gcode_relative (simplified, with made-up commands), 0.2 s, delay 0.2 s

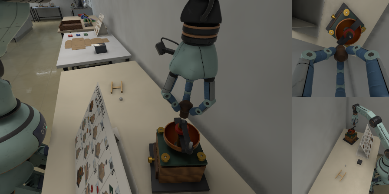R 509 -376 1082, 1 3 -100, 98 -18 0, 26, tips 0 -19 146, 19 11 146, -19 11 146. Base. Camera 319 -600 1303, 30 76 -57, 93 -37 -1

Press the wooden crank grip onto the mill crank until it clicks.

G91 G1 X0.3 Y-11.2 Z-10.1 A0.0 B0.0 C0.0 S11.6
